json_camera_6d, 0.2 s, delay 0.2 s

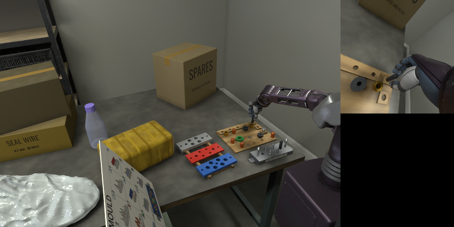R 428 15 1240, 7 85 52, -9 -51 85, 21, tips 12 23 104, 20 56 105, 6 56 106, -9 34 55, -18 33 50. Base. Camera 741, -7 -85 -52
{"arm": {"position": [0.428, 0.015, 1.240], "rotation": [-0.994, 0.104, -0.038, -0.086, -0.512, 0.855], "gripper": 0.021, "thumb": [0.012, 0.023, 0.104], "index": [0.020, 0.056, 0.105], "middle": [0.006, 0.056, 0.106], "ring": [-0.009, 0.034, 0.055], "little": [-0.018, 0.033, 0.050]}, "base": [0.000, 0.000, 0.000]}

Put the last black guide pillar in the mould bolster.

{"arm": {"position": [0.428, 0.015, 1.240], "rotation": [-0.994, 0.104, -0.038, -0.086, -0.512, 0.855], "gripper": 0.004, "thumb": [0.013, 0.030, 0.104], "index": [0.020, 0.046, 0.106], "middle": [0.006, 0.045, 0.106], "ring": [-0.009, 0.034, 0.055], "little": [-0.018, 0.033, 0.050]}, "base": [0.000, 0.000, 0.000]}
